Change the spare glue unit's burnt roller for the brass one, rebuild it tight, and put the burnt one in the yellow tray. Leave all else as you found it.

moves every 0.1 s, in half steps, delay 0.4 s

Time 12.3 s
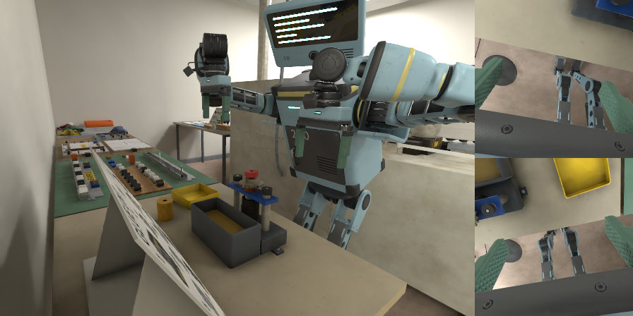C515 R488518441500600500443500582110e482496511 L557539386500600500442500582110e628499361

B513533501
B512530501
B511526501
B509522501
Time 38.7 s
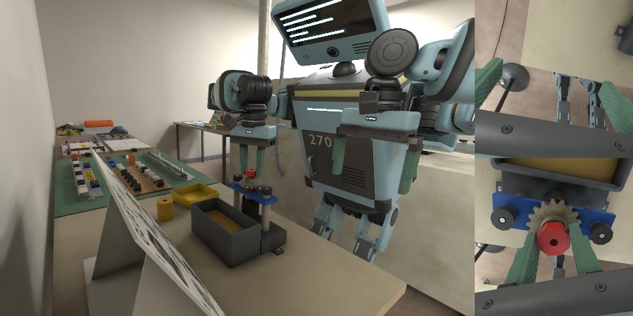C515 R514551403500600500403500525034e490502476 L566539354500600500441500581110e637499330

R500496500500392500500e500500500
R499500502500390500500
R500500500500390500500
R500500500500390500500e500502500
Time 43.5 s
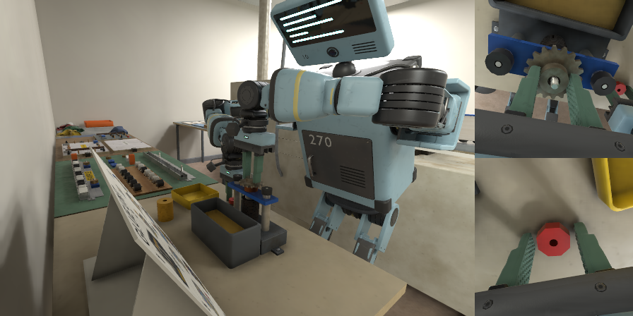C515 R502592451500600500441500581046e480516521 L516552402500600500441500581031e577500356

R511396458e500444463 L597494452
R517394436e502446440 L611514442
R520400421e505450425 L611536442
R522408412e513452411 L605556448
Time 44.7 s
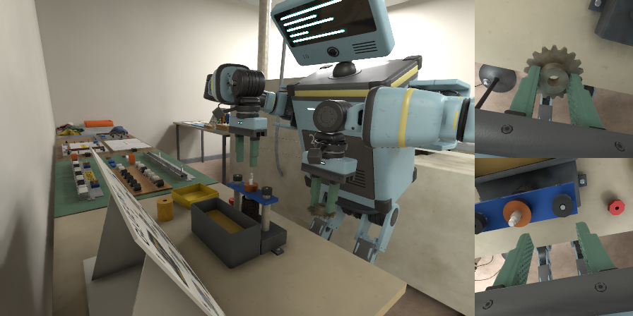C515 R512546409500600500441500581050e488493482 L559572381500600500441500581031e618510332

R500534503 L500530500
R502516501 L500512500
hold
hold
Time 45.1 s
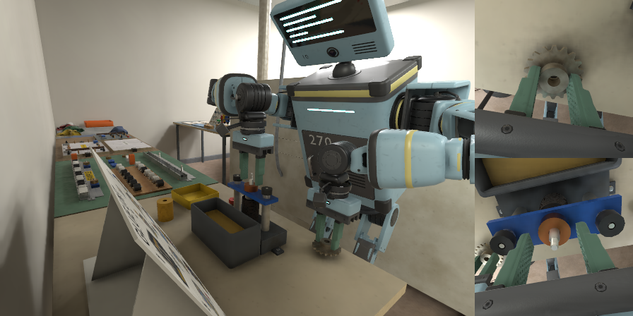C515 R513558403500600500441500581050e490498476 L561590380500600500441500581031e620519332

hold
hold
L500500500
hold
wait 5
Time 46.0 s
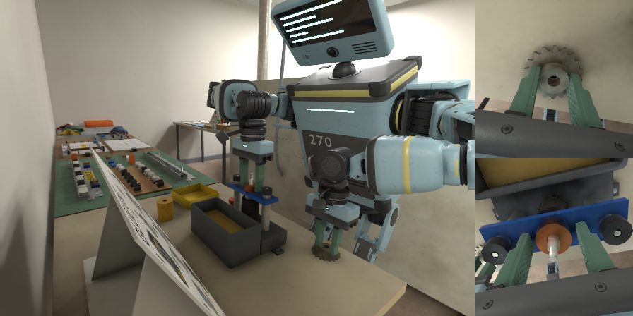C515 R514560403500600500441500581050e490499476 L561591379500600500441501581031e619520332

hold
R500500500500500500480 L500500500500500500513
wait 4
R500484500500500500491 L500494500
R500458500 L500484500
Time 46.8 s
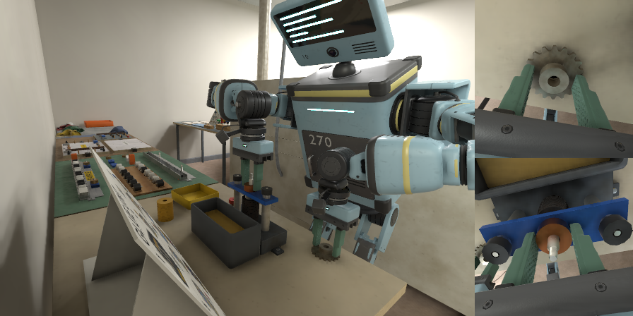C515 R514560403500600500441500581037e490499476 L561591379500600500441501581044e619520332

R500428500 L502466501
R499406502 L502452501500500500494
R474420516 L493428503500504500500
R437462536e482480549 L486402505500512500500
R405498552e471500568 L467388511500530500500
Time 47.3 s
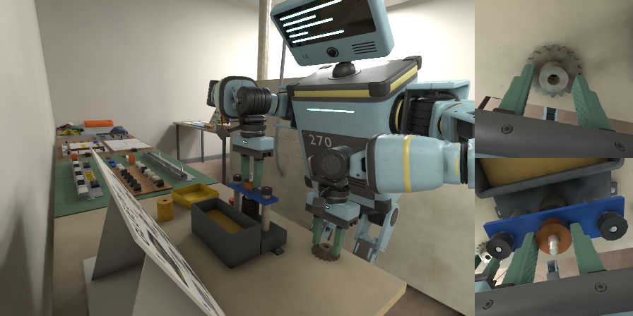C515 R514552403500600500441500581037e490496477 L561588379500600500441500581044e620518332

R392514560e469514574 L445386517500552500500
R393524563e472520569 L423398521500564500500
R394530561e477522570 L405412525500566500500
R395536560e481526560 L392432530498566499500
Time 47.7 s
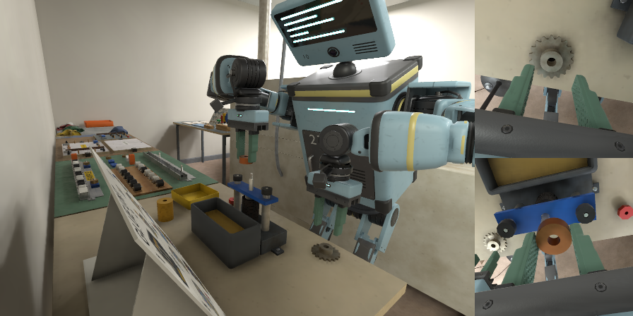C515 R502541410500600500441500581037e487491485 L558568380500600500451500587038e618509332

R395542560e486526554 L382450533497568500500
R398548559 L405494525499554502500
R402554557 L446546513499530502500
R408562552 L479570502499512502500
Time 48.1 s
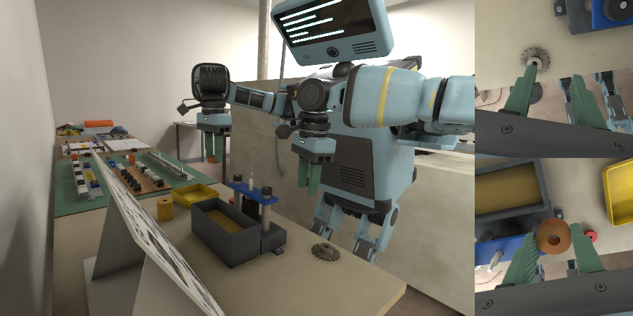C515 R479548423501600500441500581037e482496500 L539549386501600500497500600038e599499339

R413570548 L496558499
R421584544e497536515 L501534498
R432596539e498540506
R453598528e500544497
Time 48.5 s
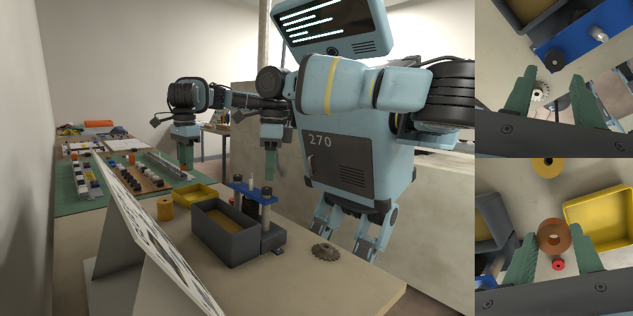C515 R457560436501600500441500581037e480503509 L525554389501600500524500597038e588502346

R473592513e503544492 L500498500
R490576503e503536490
R497552500
R500528500
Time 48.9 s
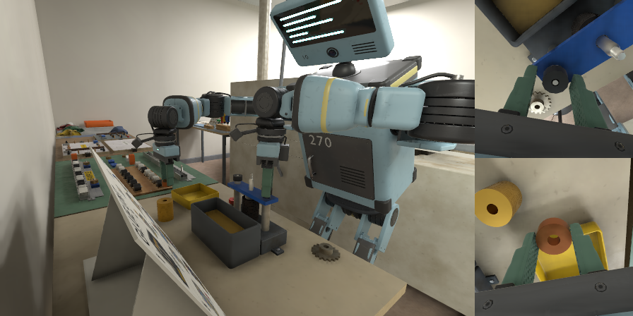C515 R443579445501600500441500581037e480512510 L525558389500600500524500597038e588505346

hold
R501500498
hold
R501500498500500500513
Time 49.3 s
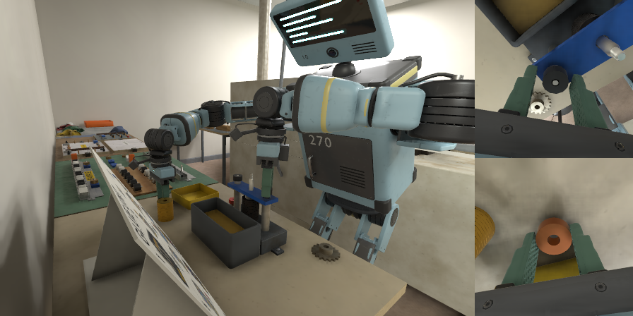C515 R441592445500600500441500581037e480519509 L525559389500600500524500597038e588505346

L500500500500496500500
L502500501500488500477
L502500501500488500500
hold
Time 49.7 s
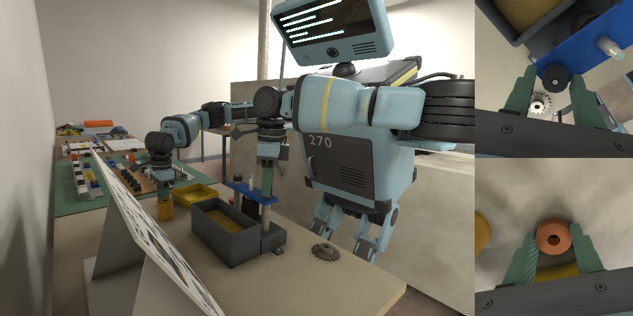C515 R441592445500600500441500581041e480519509 L525559389500600500524500597038e588505346

hold
L500500500500498500500
R500490500 L500500500501470498500e503492500
R500476500500500500489 L500500500503424500500
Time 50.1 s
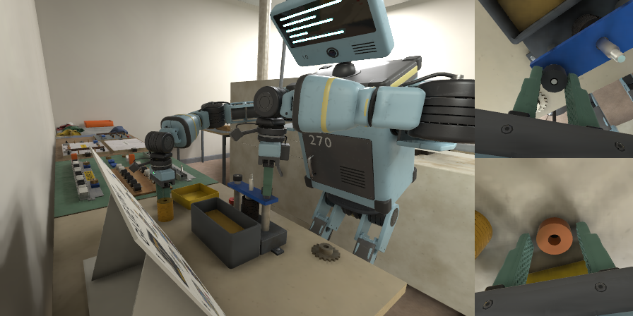C515 R442592445500600500441500581050e480519509 L525559390500600500518500598027e588505346

R520452507 L500500500503394500500
R552432520 L500500500503388500500
R575412530 L501500498503386500500
R587404533e503450571 L501500498504386501500e504492498
R590400533e507448565 L501500498504386501500
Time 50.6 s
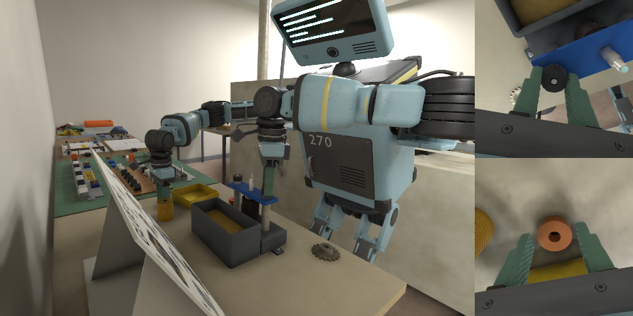C515 R442588445500600500441500581039e480516511 L525559390500600499481501598027e588504346

R593400533 L501500498504386501500
R593404533 L501500498504386501500
R590408533 L502500497504386501500
R576424528 L502500497503386500500e504492498
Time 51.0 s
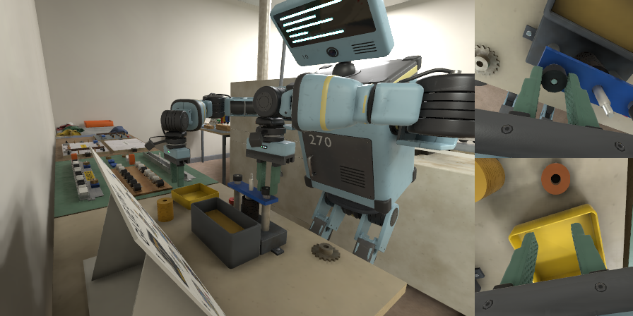C515 R461567452499600500441500581039e480506526 L525559390501600499409501542027e588502346

R556450521 L502500497501386498500
R535474510 L502500497501386498500
L504500498504386498500
R503498500 L504500498504388498500e503488500
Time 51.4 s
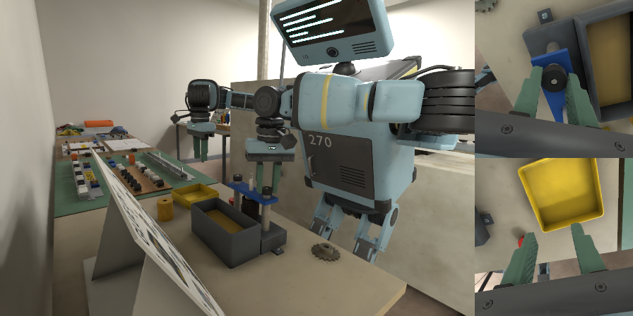C515 R479548459499600499441500581039e483499535 L525558390500600500408500460027e588501346

L504500498504388498500
L504500498502386497500
L504500498504386498500
L504500501504386498500
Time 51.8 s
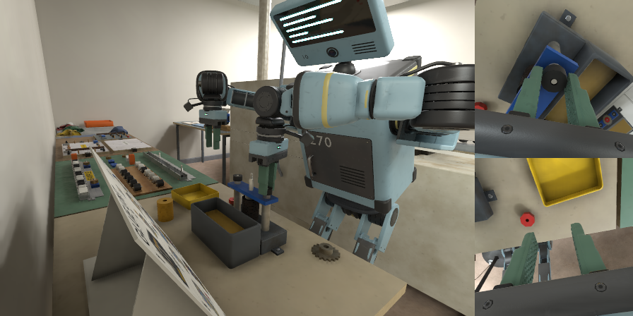C515 R483545460500600500441500581039e483497536 L524558390499600500459500409027e588499346

L504500501504386498500e502488501
L504500501506386499500
L504500501506386499500
L504500501506386499500
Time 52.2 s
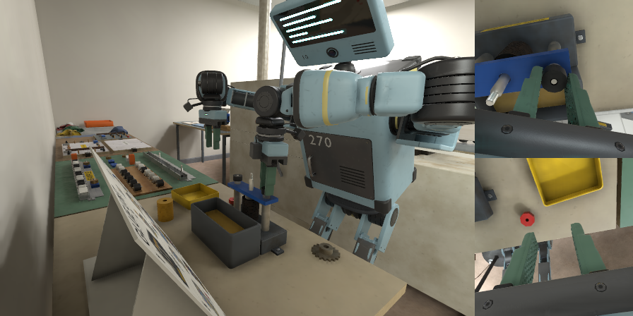C515 R483545460500600500441500581039e483497536 L524558390500600499541499409027e588498347

L502500501504388501500e504484501
L502500501503388500500
L502500501503386500510
L502500501503414500509
